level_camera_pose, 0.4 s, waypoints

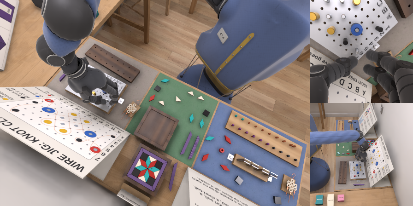R -151 569 213, 23 97 -10, 95 -20 24, 12, tips 0 -18 177, 15 17 179, -15 15 178. Base. Camera 634, 6 94 34, 100 -6 0
R462642303523597490595480524012t500500500i500500500m500500500 B500500500

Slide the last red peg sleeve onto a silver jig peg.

R498638288517599497588486546019t500497500i500503499m500505500
